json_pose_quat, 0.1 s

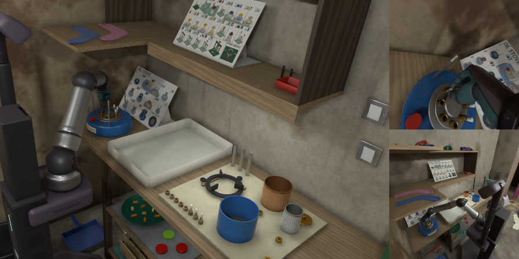R 516 533 132, 0 0 -100, 64 77 0, 1, tips 15 36 125, 16 58 125, 7 45 63, -10 43 56, -22 42 51. Base. Camera -363 -1188 1008, 61 64 -46, 75 -65 9
{"arm": {"position": [0.516, 0.533, 0.132], "rotation": [0.001, 0.337, 0.941, -0.002], "gripper": 0.001, "thumb": [0.015, 0.036, 0.125], "index": [0.016, 0.058, 0.125], "middle": [0.007, 0.045, 0.063], "ring": [-0.010, 0.043, 0.056], "little": [-0.022, 0.042, 0.051]}, "base": [0.000, 0.000, 0.000]}

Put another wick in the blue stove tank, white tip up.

{"arm": {"gripper": 0.010, "thumb": [0.015, 0.028, 0.125], "index": [0.015, 0.066, 0.125], "middle": [0.007, 0.045, 0.065], "ring": [-0.010, 0.042, 0.058], "little": [-0.022, 0.041, 0.052]}}
